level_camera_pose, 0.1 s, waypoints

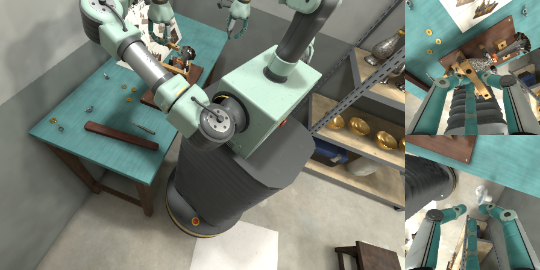R 236 491 914, 0 100 0, 53 0 85, 27, tips 0 -22 147, 18 11 147, -18 10 147. L -73 483 752, 9 100 1, 33 -4 94, 9, tips 0 18 147, 6 -8 143, -5 -8 143. Base. Camera 1522, 15 83 54, 98 -18 0
R559623478500600500553500585027t500500500i500500500m500500500 L482621438509600501533496594009t500500500i500500500m500500500 B500500500

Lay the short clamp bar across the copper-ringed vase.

R559623478499600500553501585026 L489623448506600498533499594005t500477487i483515486m518516485
